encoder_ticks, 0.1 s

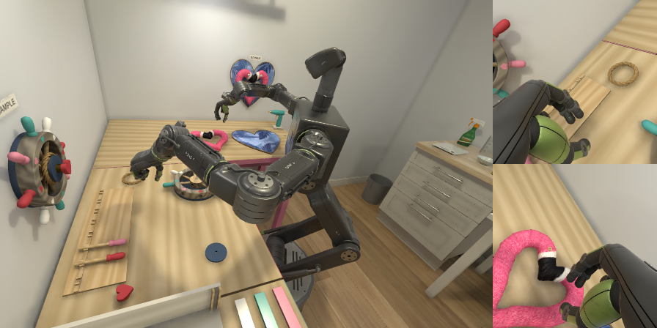R joints 89 67 -82 120 57 -91 81, 472 -320 148, 0 0 -100, 87 -50 0, 28, tips 15 26 124, 23 69 125, 7 69 125, -10 41 66, -21 39 60. L joints 92 65 -89 101 71 -58 51, 552 303 139, 3 -18 -98, -100 -10 -1, 28, tips 15 -25 125, 24 -68 126, 7 -68 125, -10 -40 66, -21 -39 60. Torso joints 372. Base. Camera 198 861 609, 6 -85 -52, -98 -16 15
3064,2806,1113,3413,2694,1009,2969,28,15,26,124,23,69,125,7,69,125,-10,41,66,-21,39,60,3095,2790,1032,3198,2858,1383,2623,28,15,-25,125,24,-68,126,7,-68,125,-10,-40,66,-21,-39,60,372,0,0,2048

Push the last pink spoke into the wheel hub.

3058,2807,1109,3414,2687,1015,2973,28,14,25,125,23,69,125,7,69,124,-10,41,66,-22,39,59,3095,2799,1022,3220,2750,1308,2832,28,15,-25,125,24,-69,126,6,-69,126,-10,-40,66,-21,-39,60,377,0,0,2048
